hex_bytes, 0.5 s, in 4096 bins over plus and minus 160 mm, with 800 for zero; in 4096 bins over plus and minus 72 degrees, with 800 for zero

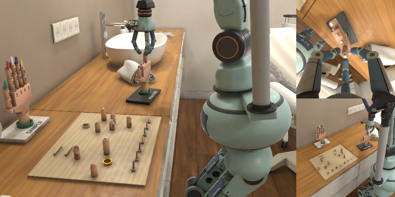R -16 273 1282, -1 100 0, -22 0 98, 30, tips 0 -23 146, 20 11 146, -20 11 146. Base. Camera 482, 0 36 93, 100 1 0

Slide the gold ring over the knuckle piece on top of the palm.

8EA5E267E800800800C378007EF80A81C8078017F0804808800800800
